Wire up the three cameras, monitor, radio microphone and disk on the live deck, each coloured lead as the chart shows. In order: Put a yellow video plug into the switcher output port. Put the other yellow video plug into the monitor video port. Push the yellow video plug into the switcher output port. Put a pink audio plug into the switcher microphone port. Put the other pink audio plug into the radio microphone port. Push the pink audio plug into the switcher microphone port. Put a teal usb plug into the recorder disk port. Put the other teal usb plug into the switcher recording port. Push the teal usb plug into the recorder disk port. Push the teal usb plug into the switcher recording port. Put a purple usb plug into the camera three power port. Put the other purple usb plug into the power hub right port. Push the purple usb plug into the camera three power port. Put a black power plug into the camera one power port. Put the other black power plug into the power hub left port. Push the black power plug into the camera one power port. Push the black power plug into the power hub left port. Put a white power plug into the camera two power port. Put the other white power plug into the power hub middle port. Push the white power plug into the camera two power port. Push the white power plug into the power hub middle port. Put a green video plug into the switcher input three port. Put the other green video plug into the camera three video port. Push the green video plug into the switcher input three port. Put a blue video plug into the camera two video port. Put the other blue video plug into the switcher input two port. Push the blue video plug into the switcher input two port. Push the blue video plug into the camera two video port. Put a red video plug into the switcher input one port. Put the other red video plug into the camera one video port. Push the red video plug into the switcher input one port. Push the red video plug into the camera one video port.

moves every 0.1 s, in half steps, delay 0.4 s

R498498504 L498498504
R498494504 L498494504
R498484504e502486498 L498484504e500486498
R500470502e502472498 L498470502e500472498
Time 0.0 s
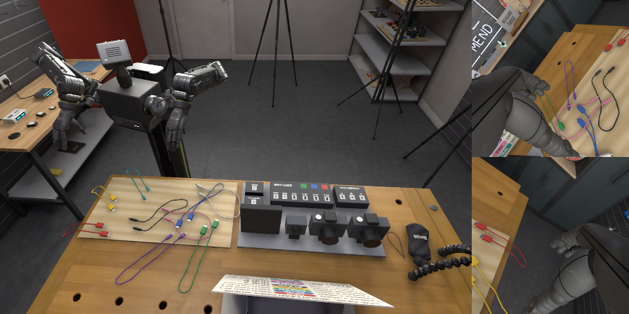C543 R338651445500600500461500408081t513490603i518589604m503590605r489590602l476588586e295600523 L440648437500600500539500592081t513510603i518411604m503410605r489410602l476412586e472627525

R500454502e502456498 L498452502e500456498
R500440504e502448498 L500438504e500446498
R498432504e502444500 L500430504e498442498
R498432504e502444500 L500434504e500442498
R498438504e502444500 L498438504e500444498
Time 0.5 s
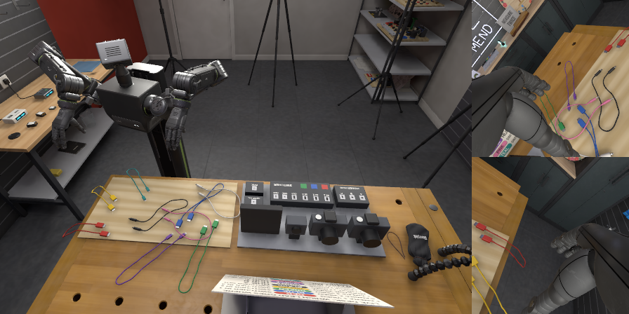C543 R338649445500600501461500408081t513490603i518589604m503590605r489590602l476588586e295599523 L440646437500600500539500592081t513510603i518411604m503410605r489410602l476412586e472625525

R498444504e502444498 L498444502e502446498
R498442504e502444498 L498442502e500444498
R498446502e502444498 L498444502e500444500
R498442504e502444498 L498442504e500444500
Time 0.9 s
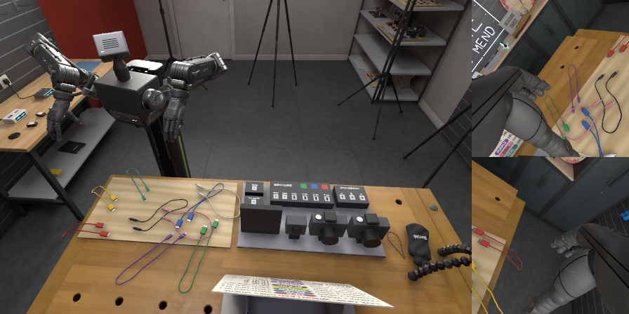C543 R338640445500600500461500408081t513490603i518589604m503590605r489590602l476588586e295590523 L440636437500600500539500592081t513510603i518411604m503410605r489410602l476412586e472616525

R498444504e502444498 L498444504e502446500
R500442504e502444498 L500442504e502444500
R500444504e502444498 L500442504e502444500
R500444504e502444498 L500442504e500444500
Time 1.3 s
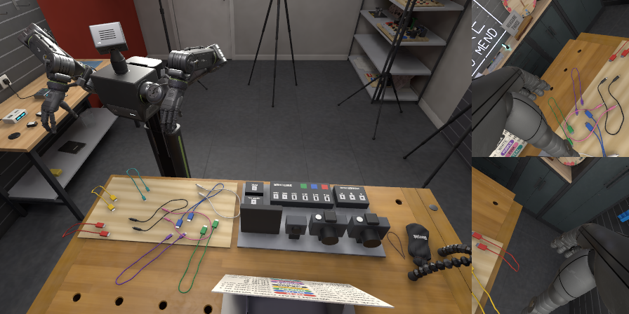C543 R338630445500600500461500408081t513490603i518589604m503590605r489590602l476588586e295579523 L440626437500600500539500592081t513510603i518411604m503410605r489410602l476412586e472605525

R498452504e502444498 L498450504e502446502
R498464504e502452498 L498462504e502456502
hold
R498490502
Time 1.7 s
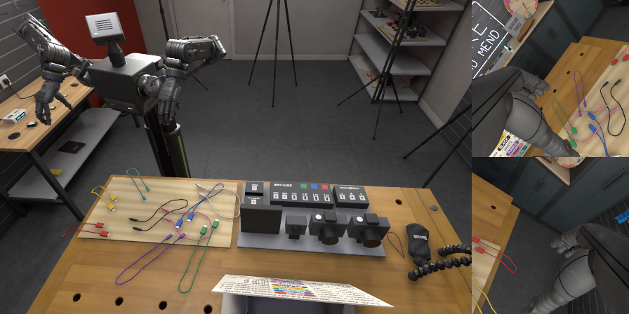C543 R338622445500600500461500408081t513490603i518589604m503590605r489590602l476588586e295572523 L440619437500600500539500592081t513510603i518411604m503410605r489410602l476412586e472598525

hold
hold
hold
hold
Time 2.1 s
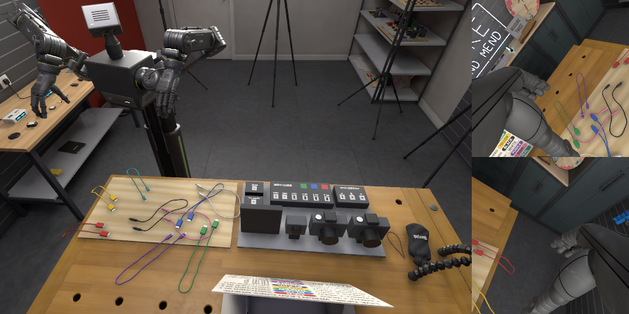C543 R338616445500600501461500408081t513490603i518589604m503590605r489590602l476588586e295564523 L440612437500600500539500592081t513510603i518411604m503410605r489410602l476412586e472591525

R502504506500494498500t500501500i500499500m500499500r500499500l500499500 L484522500502502502500t500499500i500501500m500501500r500501500l500501500
R506514504500488496500t500506501i500494501m500493500r500493500l500495503 L470548494506506506500t500494501i500506501m500507500r500507500l500505503
R510524504500480492500t500511501i500489501m500488500r500488500l500492504 L450584486510510510500t500489501i500511501m500512500r500512500l500508504
R510534502502474490500t500515501i500486501m500488500r500488500 L438608480514512514500t500485501i500514501m500512500r500512500e514526452
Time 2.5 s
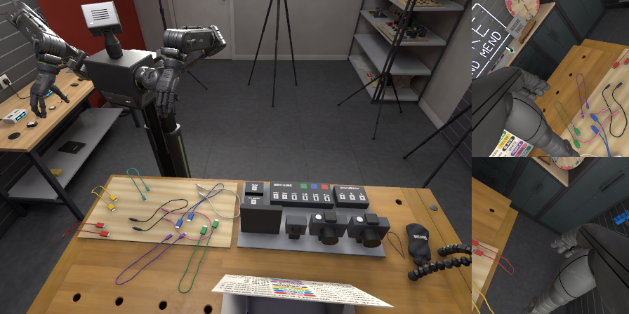C543 R338615445500600501461500408081t513490603i518589604m503590605r489590602l476588586e295564523 L440612437500600500539500592081t513510603i518411604m503410605r489410602l476412586e472591525

R514540502502468488500t500513500i500488500m500488500r500488500l501492503 L426624475516514516500t500487500i500512500m500512500r500512500l501507503e514532440
R516546502502464488500t500512500i500489500m500488500r500488500l501492502 L422632475518516518500t500488500i500511500m500512500r500512500l501508502e513536428
R518550502502460486500t500505500i500498500m500498500r500494500l500492502 L418634475518516518500t500495500i500502500m500502500r500506500l500508502
R518552502502458484500t501523496i500489499m500494499r500494500l500492501 L420636477516516518500t501477496i500511499m500506499r500506500l500509501
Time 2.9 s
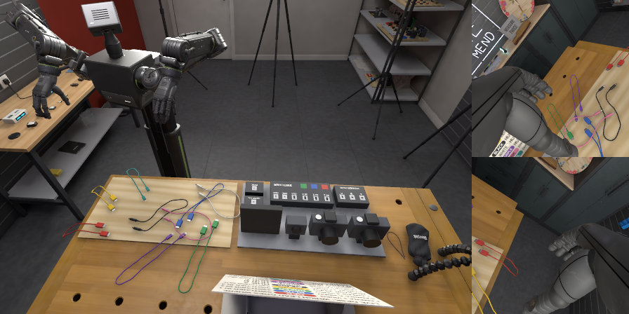C543 R340619445503600501469502405065t513500605i518578606m503579605r490579602l476581589e292566522 L434622435496600505543497590066t513500605i518422606m503421605r490421602l476419589e474593521

R520554502504456484500t500503500i500496500m500496500l500495500 L420638477516516518500t500497500i500504500m500504500l500504500
R520554502504456484500t501514498i500491499m500493499l500497500 L420638475516516518500t501486498i500509499m500507499l500504500
R520554502502456484500t500492501i500502500m500498500l500499500 L418638475518516520500t499508501i500498500m500502500l500501500
R518552502502458484500i500502500e462552466 L418638475518516520500i500498500
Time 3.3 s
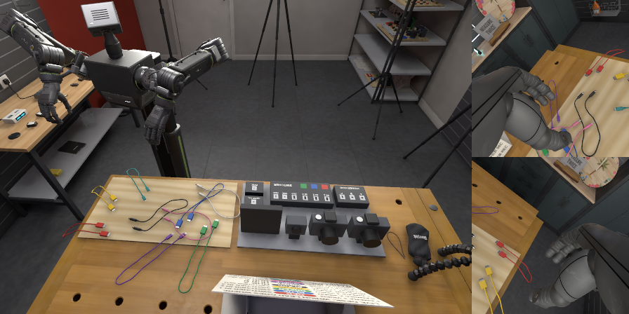C543 R343625445508600503487504401046t513511605i518569606m503571605r490569602l477572592e287569520 L424641431488598514550493586047t513489605i518431606m503429605r490431602l477428592e475597513

R516548502502462486500 L420638475516514518500
R516542504502466488500 L422634477516514516500
R514536504502472490500 L432618479512512514500
R510528504502478492500 L442596484510510512500
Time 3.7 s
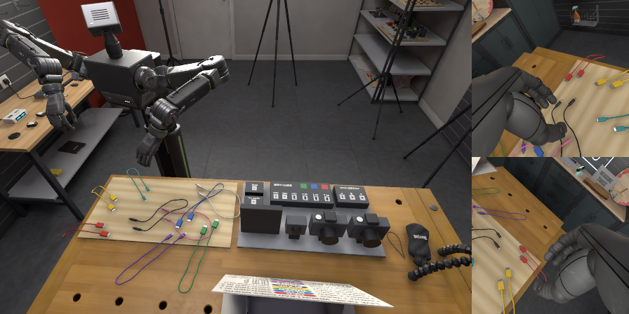C543 R346634445515599508511506401032t513519604i518563605m503565605r490566602l477568592e280576514 L411663427480595525558491581032t513481604i518437605m503435605r490434602l477432592e476609497

R506518504500486494500 L462562492506506508500
R502508504500492496500 L478532498
hold
hold
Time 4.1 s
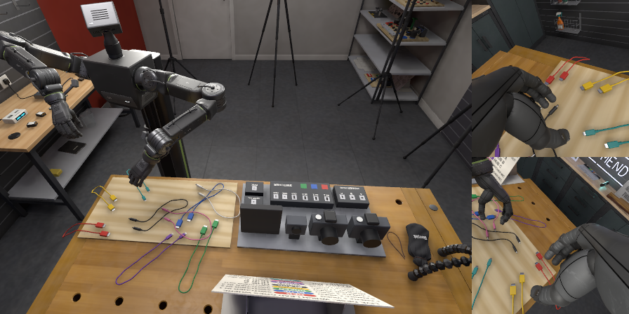C543 R349641445519597513530506405039t513514604i518565605m503565605r490566602l477567592e275584510 L399683423474590535565489575039t512486604i518435605m503435605r490434602l477432592e473632484

hold
hold
hold
hold
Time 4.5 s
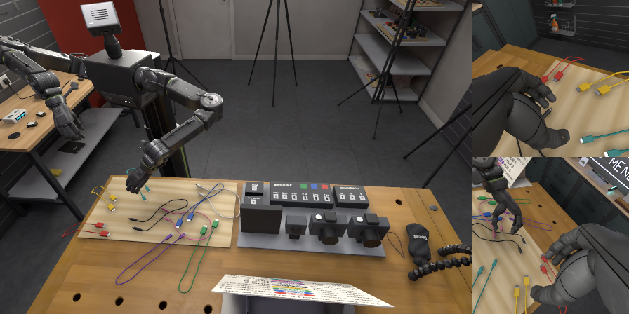C543 R350643445521597514535506406039t513514604i518565605m503565605r490566602l477567592e274587508 L395689422472589538567490574039t512487604i518435605m503435605r490434602l477432592e470641480

R498498506 L500496504
hold
hold
hold
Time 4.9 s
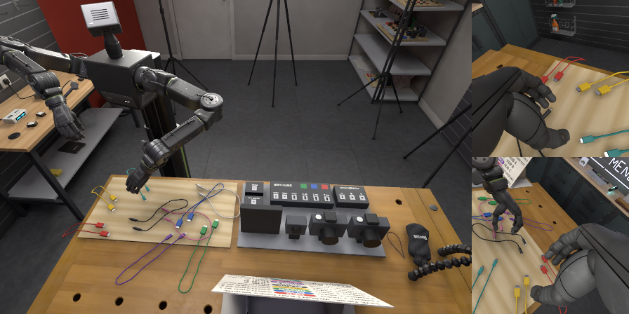C543 R350643445521597514535506406039t513514604i518565605m503565605r490566602l477567592e274587508 L395689422472589537567490574039t512487604i518435605m503435605r490434602l477432592e470641480

L498498504
hold
hold
B500501500
B499505502
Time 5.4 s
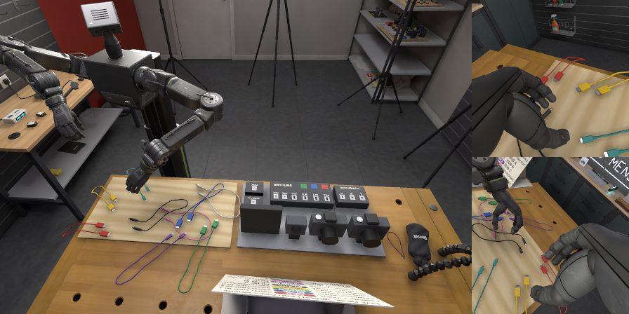C543 R350643445521597514535506406039t513514604i518565605m503565605r490566602l477567592e273587508 L395689422472589537567490574039t512487604i518435605m503435605r490434602l477432592e470641480

B498511503
B497517505
B496523507
B495529509
B493534511
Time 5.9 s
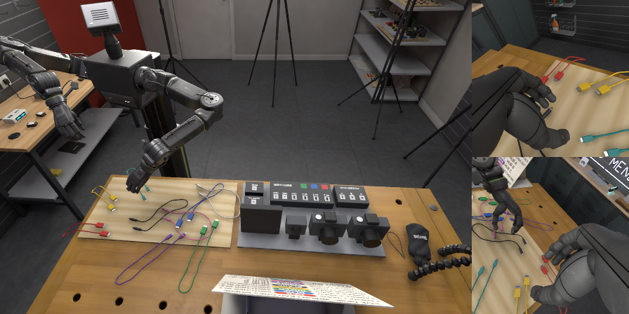C543 R351643445521597514535506406039t513514604i518565605m503565605r490566602l477567592e276587507 L397689422472589537567490574039t512487604i518435605m503435605r490434602l477432592e473641480

B492539512
B492544513
B491548515
B490552516
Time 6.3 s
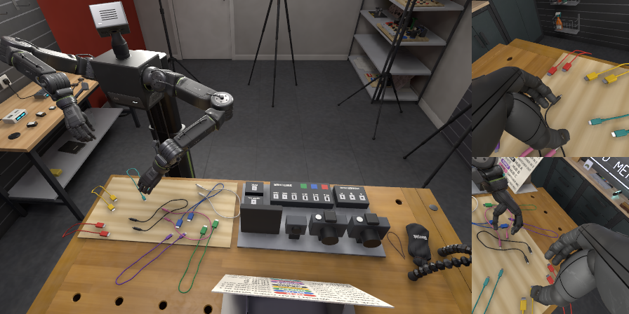C543 R366643442520597515537506407039t513514604i518565605m503565605r490566602l477567592e288587503 L412689421471589537565490575039t512487604i518435605m503435605r490434602l477432592e486641481

B489556517
B489559518
B488561519
B488563520
